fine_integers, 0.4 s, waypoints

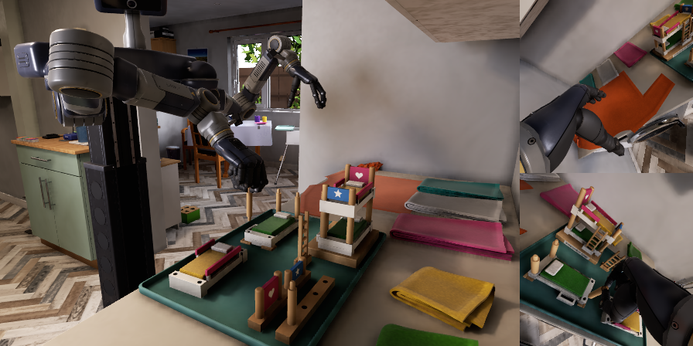R 450 -40 128, 5 0 -100, 100 0 5, 0, tips 18 36 106, 19 55 107, 7 45 64, -10 42 58, -21 42 52. L 350 454 311, 0 0 -100, -100 0 0, 96, tips 15 12 123, 21 -106 124, 4 -106 125, -13 -107 122, -28 -104 102. Base. Camera 888 -669 374, -53 81 -25, 84 54 -1
44966,-4031,12770,21932,21941,559,0,1778,3627,10582,1880,5477,10731,664,4479,6401,-1037,4179,5781,-2145,4161,5191,35040,45372,31088,22219,-22187,-30,9600,1506,1199,12309,2108,-10569,12422,399,-10624,12529,-1253,-10686,12156,-2815,-10440,10220,0,0,0

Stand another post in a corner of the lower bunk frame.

44925,-4032,12236,21942,21971,624,14,1840,4009,10401,1936,5104,10546,664,4484,6397,-1057,4198,5771,-2107,4161,5173,34995,45419,31084,22225,-22193,-30,9600,1505,1199,12309,2108,-10569,12422,399,-10624,12529,-1253,-10686,12156,-2815,-10440,10220,-6,-3,-1
